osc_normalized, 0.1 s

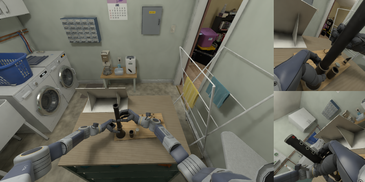R 537 77 229, -22 98 -3, 97 22 6, 22, tips 16 27 124, 22 64 126, 4 64 126, -12 63 122, -27 59 109. L 537 86 92, -23 -84 -50, -96 26 0, 31, tips 15 -21 125, 24 -65 125, 7 -68 125, -10 -43 56, -22 -42 51. Base. Head -5 42. Camera 117 -6 835, 74 -6 -67, -9 -100 0

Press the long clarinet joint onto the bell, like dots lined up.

[0.001, 0.000, -0.009, 0.000, 0.000, 0.000, 0.86, 0.000, 0.000, 0.000, 0.000, 0.000, 0.000, 0.000, 0.000, 0.000, 0.000, 0.000, 0.000, 0.000, 0.000, 0.000, 0.001, -0.002, -0.002, 0.000, 0.000, 0.000, 0.68, 0.000, 0.000, 0.000, 0.000, 0.000, 0.000, 0.000, 0.000, 0.000, 0.000, 0.000, 0.000, 0.000, 0.000, 0.000, 0.000, 0.000, 0.000, 0.000, 0.000]
